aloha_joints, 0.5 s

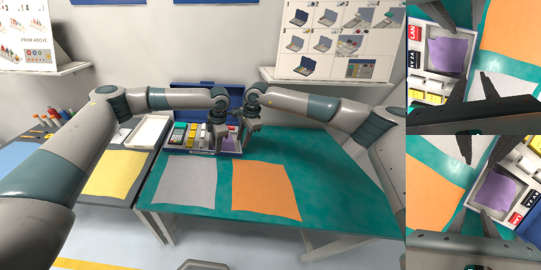R joints 91 30 -90 93 -92 88 132, 662 -132 81, 6 2 -100, 93 36 7, 42. L joints 93 16 -92 96 88 -86 11, 609 -5 80, 8 -2 -100, -93 -36 -7, 42. Torso joints 597. Base. Head 6 40. Camera 141 8 551, 76 8 -65, 11 -99 0
[1.617, 0.279, -1.611, 1.670, 1.533, -1.503, 0.186, 0.33, 1.586, 0.517, -1.566, 1.618, -1.609, 1.529, 2.307, 0.33, 0.597, 0.000, 0.000, 0.000, 0.106, 0.699]

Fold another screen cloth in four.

[1.613, 0.207, -1.597, 1.817, 1.566, -1.538, 0.718, 0.33, 1.588, 0.598, -1.568, 1.713, -1.582, 1.558, 2.011, 0.33, 0.596, 0.000, 0.000, 0.000, 0.105, 0.697]
